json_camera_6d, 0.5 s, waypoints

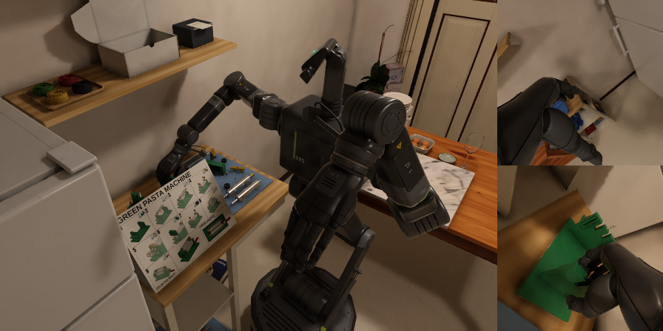R -340 65 1570, -22 69 69, -53 51 -68, 40, tips 15 20 124, 23 75 125, 4 75 125, -12 74 122, -27 76 109. L 105 120 610, 2 79 61, 72 -43 54, 96, tips 15 12 123, 21 -106 124, 4 -106 125, -13 -107 122, -28 -104 102. Base. Camera 1090, -2 -79 -61
{"right": {"position": [-0.340, 0.065, 1.570], "rotation": [0.820, 0.514, -0.251, -0.527, 0.511, -0.679], "gripper": 0.040, "thumb": [0.015, 0.020, 0.124], "index": [0.023, 0.075, 0.125], "middle": [0.004, 0.075, 0.125], "ring": [-0.012, 0.074, 0.122], "little": [-0.027, 0.076, 0.109]}, "left": {"position": [0.105, 0.120, 0.610], "rotation": [-0.694, -0.426, 0.580, 0.719, -0.432, 0.544], "gripper": 0.096, "thumb": [0.015, 0.012, 0.123], "index": [0.021, -0.106, 0.124], "middle": [0.004, -0.106, 0.125], "ring": [-0.013, -0.107, 0.122], "little": [-0.028, -0.104, 0.102]}, "base": [0.000, 0.000, 0.000]}

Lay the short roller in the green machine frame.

{"right": {"position": [-0.336, 0.039, 1.555], "rotation": [0.820, 0.514, -0.250, -0.527, 0.511, -0.679], "gripper": 0.041, "thumb": [0.016, 0.020, 0.124], "index": [0.021, 0.074, 0.125], "middle": [0.004, 0.075, 0.126], "ring": [-0.012, 0.074, 0.122], "little": [-0.027, 0.077, 0.109]}, "left": {"position": [0.105, 0.120, 0.610], "rotation": [-0.695, -0.430, 0.576, 0.719, -0.433, 0.544], "gripper": 0.096, "thumb": [0.015, 0.012, 0.123], "index": [0.021, -0.106, 0.124], "middle": [0.004, -0.106, 0.125], "ring": [-0.013, -0.107, 0.122], "little": [-0.028, -0.104, 0.102]}, "base": [0.000, 0.000, 0.000]}
